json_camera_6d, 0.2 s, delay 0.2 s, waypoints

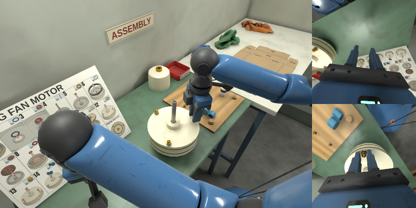R 140 42 651, 4 71 71, 24 68 -69, 21. L -135 180 452, -1 60 80, -96 22 -17, 34. Base. Camera 618, -3 -71 -71
{"right": {"position": [0.140, 0.042, 0.651], "rotation": [0.971, -0.193, 0.141, 0.236, 0.682, -0.693], "gripper": 0.021}, "left": {"position": [-0.135, 0.180, 0.452], "rotation": [0.275, 0.770, -0.576, -0.962, 0.216, -0.170], "gripper": 0.034}, "base": [0.000, 0.000, 0.000]}

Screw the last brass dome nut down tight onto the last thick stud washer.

{"right": {"position": [0.140, 0.042, 0.651], "rotation": [0.426, -0.651, 0.628, 0.904, 0.280, -0.324], "gripper": 0.021}, "left": {"position": [-0.134, 0.181, 0.451], "rotation": [0.276, 0.772, -0.573, -0.961, 0.218, -0.169], "gripper": 0.034}, "base": [0.000, 0.000, 0.000]}
